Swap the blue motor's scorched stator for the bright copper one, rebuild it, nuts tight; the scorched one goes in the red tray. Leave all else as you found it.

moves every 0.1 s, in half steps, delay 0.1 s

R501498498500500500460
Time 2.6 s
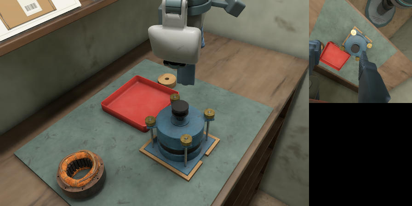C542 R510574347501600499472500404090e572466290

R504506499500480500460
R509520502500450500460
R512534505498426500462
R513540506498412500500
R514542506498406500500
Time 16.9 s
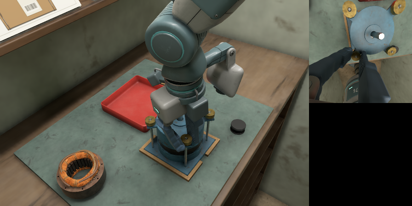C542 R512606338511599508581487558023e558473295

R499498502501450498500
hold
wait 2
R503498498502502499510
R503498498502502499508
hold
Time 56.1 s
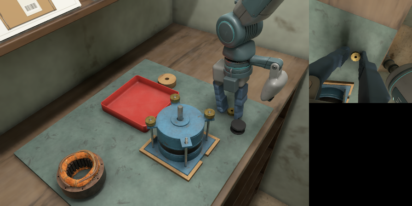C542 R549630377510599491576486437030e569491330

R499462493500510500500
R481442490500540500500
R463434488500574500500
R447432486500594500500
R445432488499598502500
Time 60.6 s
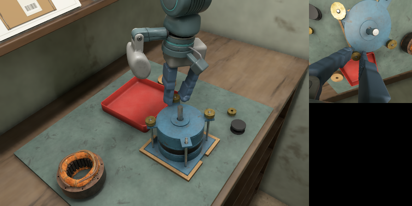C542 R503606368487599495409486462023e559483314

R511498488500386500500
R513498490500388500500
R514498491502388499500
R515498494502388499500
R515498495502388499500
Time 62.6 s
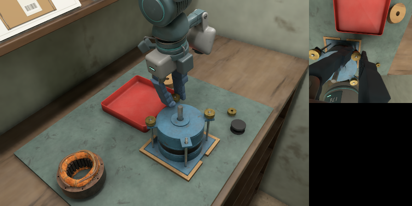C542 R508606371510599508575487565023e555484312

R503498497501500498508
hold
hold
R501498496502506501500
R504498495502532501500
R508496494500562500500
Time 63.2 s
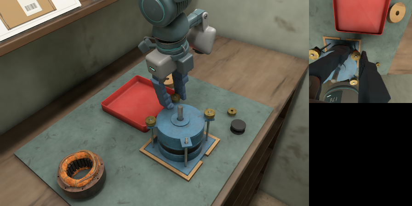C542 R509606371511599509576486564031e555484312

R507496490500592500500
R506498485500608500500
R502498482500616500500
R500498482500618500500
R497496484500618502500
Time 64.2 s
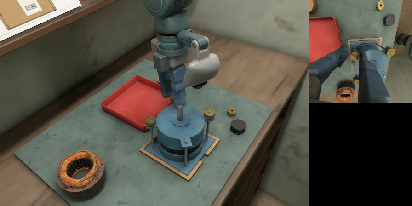C542 R507606366506599488544486411031e555487316

R486496499500618500500
R486496502500616500500
R487496504500616502500
R490498506499618503500
R491496508499618503500
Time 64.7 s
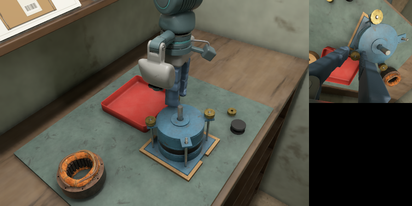C542 R504606366493599489446487417031e558485316

R494498511499618501500
R497496512500618500500
R499496513500618500500
R502496512502618502500
R505498512502618502500
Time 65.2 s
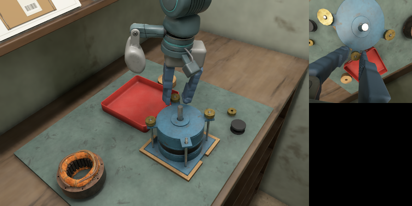C542 R502606369487599500401487505031e559482313

R509498510500618500500
R511498508500618500500
R513498507500618500500
R516498503502618501500
R514498498500618500500
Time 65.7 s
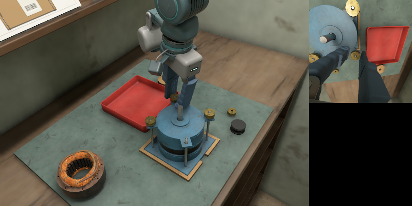C542 R504606373494599512453487587031e558481311

R514500496500610500500
R510500497500572500500
R505500495502530500500
hold
hold
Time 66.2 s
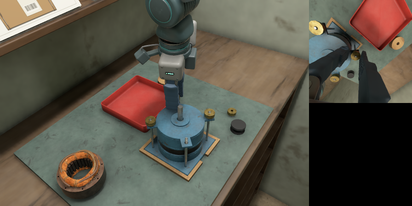C542 R507606373503599513524486596031e556482311

hold
R500500498500500502469
hold
hold
hold
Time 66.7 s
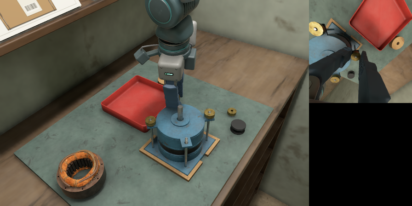C542 R507606373503599513524486596024e556482311

R499498498500488500500
R498500499500466500500
R493500497500434500500
R489500496500406500500
R488500494502388500500
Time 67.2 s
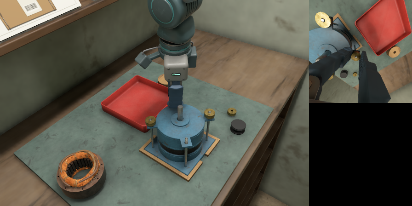C542 R506606373499599514494486599024e557482311

R489500492502380500500
R489500490501378498500
R491500487503378499500
R494500486503380500500
R497500485500380500500
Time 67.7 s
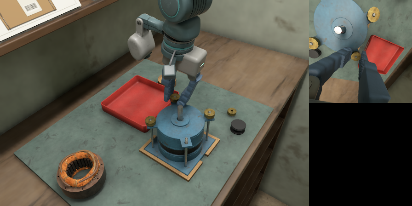C542 R503606371488599506412486545024e559481312

R500500483500378500500
R503500483500378500500
R505500484500378500500
R508500486500380500500
R511500488500380500500
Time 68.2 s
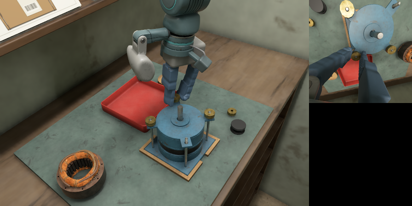C542 R503606367488599492417486446024e559483315

R512500489500378500500
R514500491502378499500
R515500494502378499500
R515500496502378499500
R516500499500378500500
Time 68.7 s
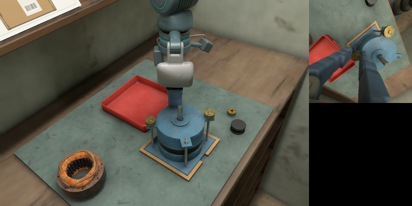C542 R506606366501599486506486401024e556486316

R514500502500380500500
R513500505500380500500
R510500507501378498500
R508500508501378499500
R507500510502378499500
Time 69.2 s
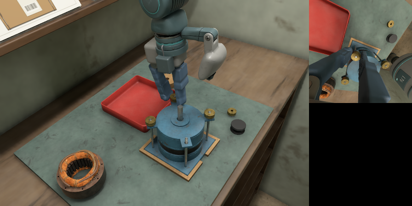C542 R509605368512599494589486456023e554487315

R502500510500380500500
R500500510500380500500
R497500510502378498500
R496500507502402499500
R499500502501448498500
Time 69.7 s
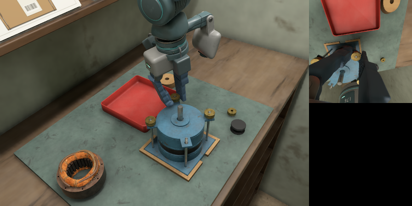C542 R509605371511599508583487554023e554485312

hold
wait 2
R503500497501500498510
R503500497501500498507
hold
hold
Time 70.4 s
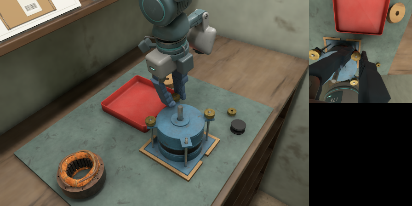C542 R508605371510599509575487564025e555484312

hold
hold
R502500494500516500500
R505498494500546500500
R507496491500578500500
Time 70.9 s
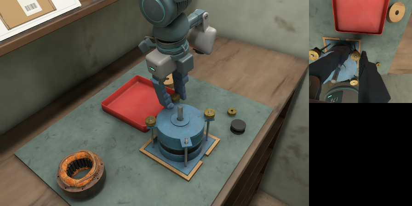C542 R509606371511599508577486562030e555484312

R507496485500600500500
R505496485500614500500
R502498482500618500500
R498498482500618502500
R495498483500618502500
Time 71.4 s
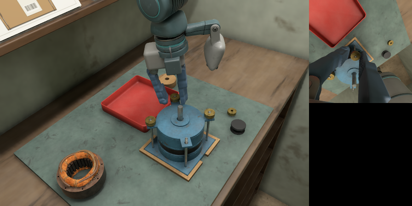C542 R509605368514599498597486482031e554486314

R494496485498618501500
R491498487498618501500
R487498490499618501500
R485496493499618502500
R486496497499616502500
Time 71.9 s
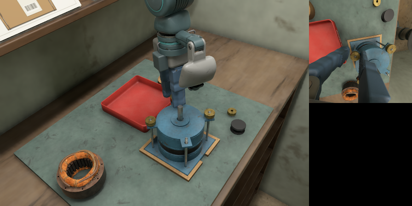C542 R507606365505599487534486407031e555486316

R488498500500616500500
R488496503498618500500
R487496506499618502500
R489496508501618502500
R492496509501618502500
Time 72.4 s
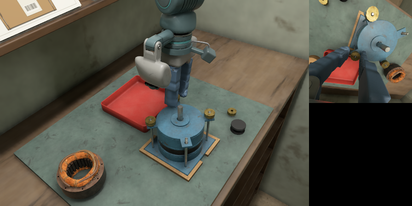C542 R503606366491599489437486423031e558484316

R494498511500618500500
R498496513499618502500
R501496513499618502500
R505496512500616502500
R508498511500616500500
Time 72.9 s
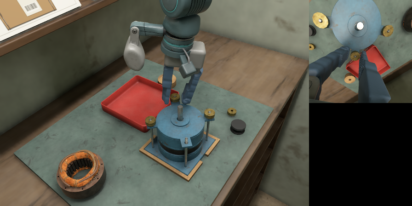C542 R502605370486599502402486515031e559482313

R511498511500618500500
R513498509500618500500
R514498506501618501500
R514498500500618500500
R515500495500620500500
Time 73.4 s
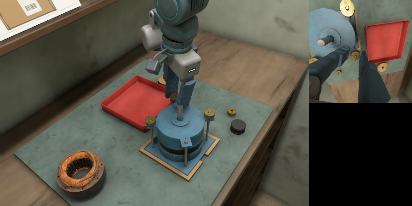C542 R505606373494599512462487592031e558481311

R513500496500594500500
R508500496502550500500
hold
R500500498
R499500498500500500500
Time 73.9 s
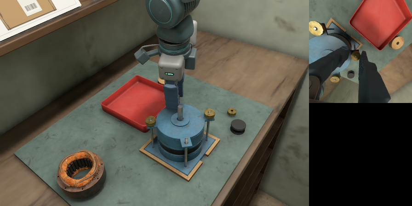C542 R507606373503599513524486596030e556482311

hold
R501500498500500500470
hold
hold
hold
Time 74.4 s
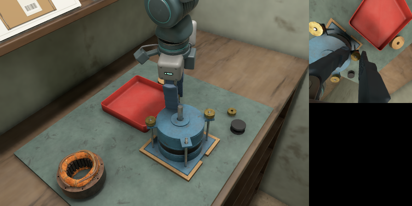C542 R507606373504599513524487596025e556483311

hold
hold
R499498498501496502500
R498498499501476502500
R495498497502452500500
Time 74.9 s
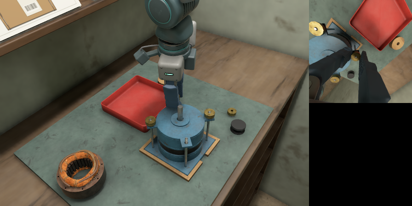C542 R507606373503599513522487597024e556483311

R491498498502420500500
R489498495502396500500
R488498493502384500500
R490498491502380499500
R490498488503380499500
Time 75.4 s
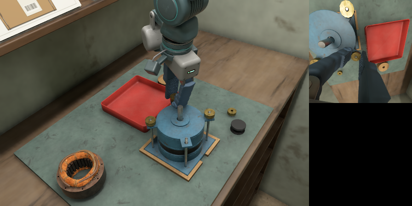C542 R504606372492599511446487583024e558481311

R493498487503380500500
R496498485501380502500
R498498483501380502500
R502498483502380499500
R505498484502380500500
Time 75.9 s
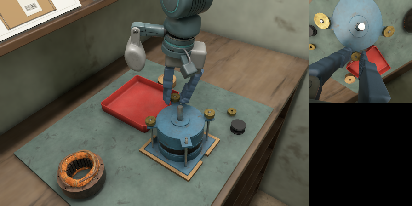C542 R502606369486599499401486494024e559482313

R506498485500380500500
R509498487500380500500
R512498489500380500500
R513498490500380500500
R515498493500380500500
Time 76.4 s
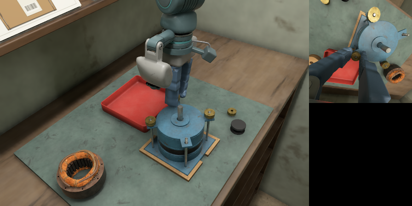C542 R504606366494599488456486411024e558485316

R515498494500380500500
R516498498502380500500
R514498501502380500500
R513498504501380498500
R512498506501380498500
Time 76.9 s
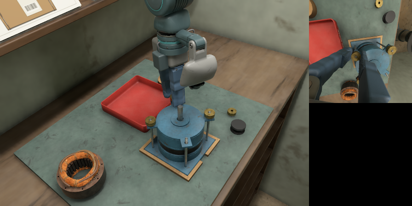C542 R508606366507599489556487418024e555487316

R509498508501382498500
R507498509502382499500
R504498512502380499500
R501498510501380498500
R498498510500380498500
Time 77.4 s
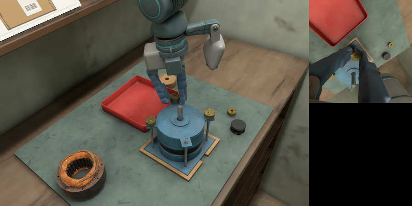C542 R509606369513599501599487507023e554486314

R496498510500388498500
R496498505501426498500
hold
hold
hold
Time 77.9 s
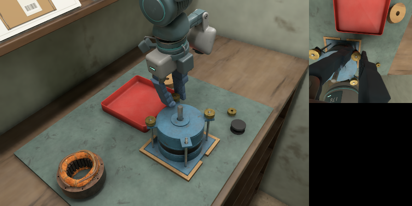C542 R508606371510599508575487565023e555484312

R501498498501500498510
R501498498501500498507
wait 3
R501498496
R502498494502518501500
R507496492502546501500
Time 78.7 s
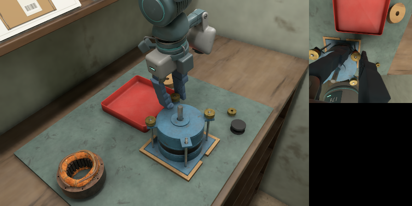C542 R508606372511599509575486565031e555484312

R509496489500578500500
R508496484498602499500
R506496483500614500500
R502496482500618500500
R498498482500618502500
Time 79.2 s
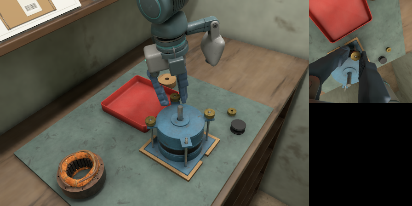C542 R509605369514599501599486503031e554486313

R495498485498618502500
R492498486498618501500
R489498488498618501500
R487498490499618501500
R488496493499618502500
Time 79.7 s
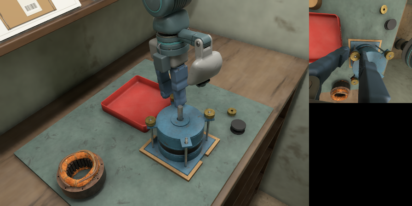C542 R508606366507599488552486416031e555487316

R487496495500618500500
R486496498500616500500
R486496503500616502500
R487496506499618502500
R491496509499618503500
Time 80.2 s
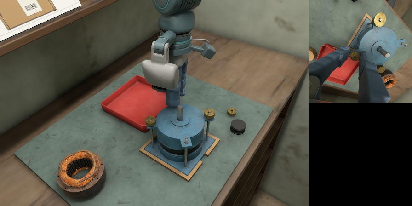C542 R504605366494599488455487412031e558485316

R493498511498618501500
R496498512502618501500
R496496512502618501500
R501496513499618502500
R503496512500618502500
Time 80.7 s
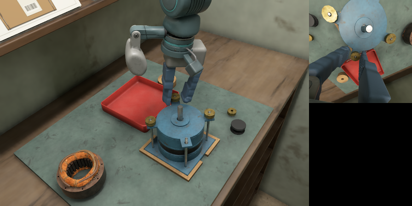C542 R502606369486599499401486495031e559482313

R508498513500618500500
R510496509500616500500
R513498508500618500500
R514498506501618501500
R515498503502618501500
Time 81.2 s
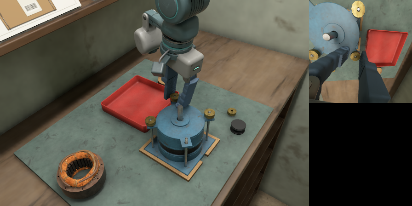C542 R504606372492599511445487582031e558481311

R515498495500618500500
R513500494500594500500
R508500496500550500500
hold
hold
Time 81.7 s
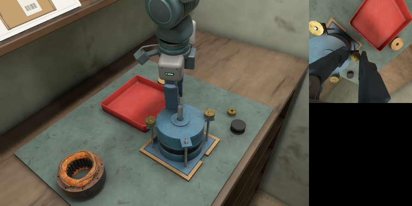C542 R507606373503599514524486596030e556482311

hold
R501498498500500500470
hold
hold
R501498498
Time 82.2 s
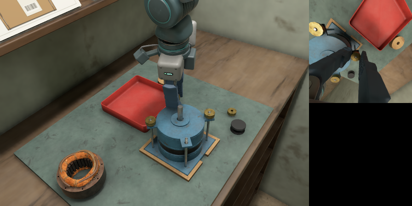C542 R507606373504599513525487596024e556483311

hold
hold
R499498498502488499500
R498498499502464499500
R493496497500434500500
R491496495502406500500
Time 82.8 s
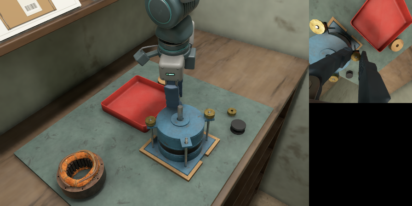C542 R506606373502599514514486598023e556482311

R490496494502390500500
R489496492502382500500
R491496490502380501500
R491496487502380501500
R494496486503380500500
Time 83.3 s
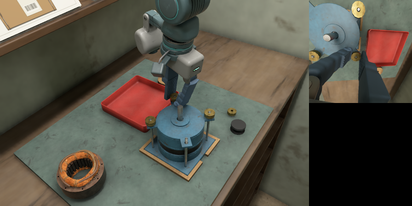C542 R503606371490599509430487570023e559481311

R497496485503380501500
R500498483502380499500
R503498483500380500500
R507498484500380500500
R508498486500380500500
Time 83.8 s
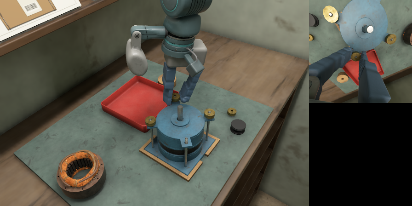C542 R502606368487599496405486473023e559483314

R511498488500380500500
R512498489500380500500
R514498492502380499500
R515498495502380499500
R515498496502380499500
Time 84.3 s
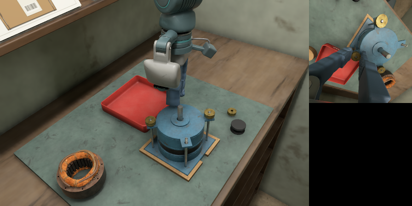C542 R505605366497599487476486404023e557486316

R514498499500380500500
R514498502500382498500
R513498505501382498500
R510498507501380498500
R508498509501380499500
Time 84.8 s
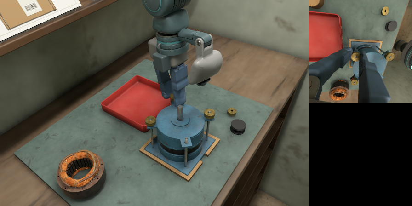C542 R508605367510599490571486431023e554487316

R505498508502380499500
R503498509501380497500
R499498510502380498500
R497498510502380498500
R496498505501406498500
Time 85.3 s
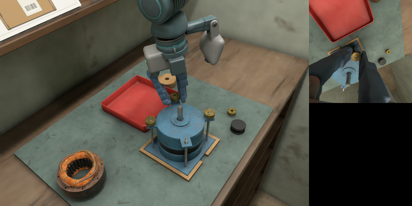C542 R509605370513599504595487528023e554485313

R499498502501450498500
hold
hold
hold
R503498497501500498510
R503498497501500498508
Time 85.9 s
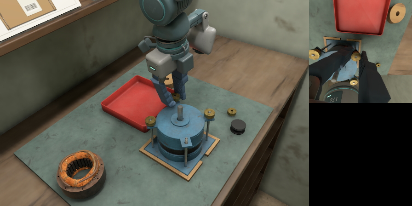C542 R508605371510599508575487565023e555484312

hold
hold
hold
hold
R501496496502518501500
